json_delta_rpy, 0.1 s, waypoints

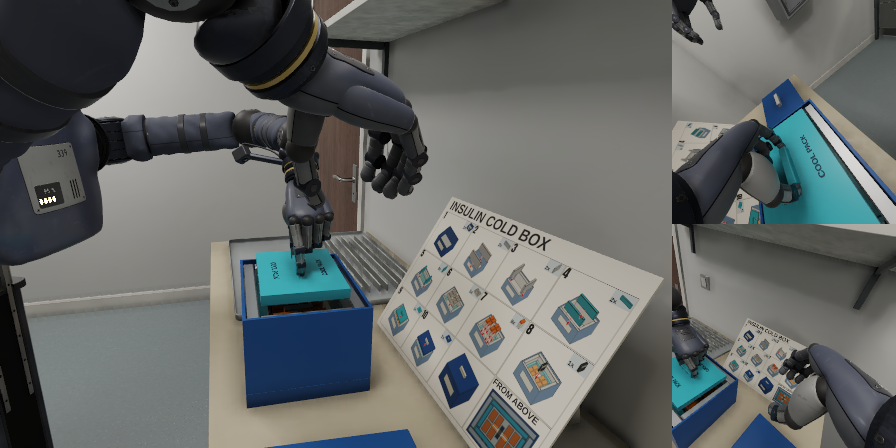R 685 -309 370, -5 47 -88, 78 57 26, 44, tips 15 17 124, 21 76 125, 4 76 125, -13 76 121, -27 79 109. L 577 -27 183, -1 0 -100, -36 93 0, 36, tips 15 -11 124, 15 -81 126, 6 -45 63, -11 -42 56, -22 -42 51. Base. Camera 723 -671 435, -12 95 -27, 99 13 2

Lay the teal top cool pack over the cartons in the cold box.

{"right": {"position": {"x": -0.3, "y": 0.1, "z": 0.6}, "rotation": {"roll": 0.0, "pitch": -0.1, "yaw": 0.1}, "grip": 0.45, "thumb": {"thumb_x": 0.0, "thumb_y": 0.4, "thumb_z": -0.6}, "middle": {"middle_x": 0.0, "middle_y": -0.6, "middle_z": 0.1}, "ring": {"ring_x": 0.1, "ring_y": -0.3, "ring_z": 0.5}, "little": {"little_x": 0.1, "little_y": 0.3, "little_z": 0.0}}, "left": {"position": {"x": 0.1, "y": -1.2, "z": -21.3}, "rotation": {"roll": 0.2, "pitch": -0.5, "yaw": 0.5}, "grip": 0.22, "thumb": {"thumb_x": 1.2, "thumb_y": -20.4, "thumb_z": -3.1}, "index": {"index_x": 1.9, "index_y": 20.6, "index_z": -3.3}, "middle": {"middle_x": 0.0, "middle_y": -0.1, "middle_z": 0.0}, "ring": {"ring_x": 0.7, "ring_y": 0.4, "ring_z": 0.4}, "little": {"little_x": 0.7, "little_y": 1.0, "little_z": 0.7}}, "base": {"forward": 0.5, "left": 0.0, "turn_left": 0.0}}
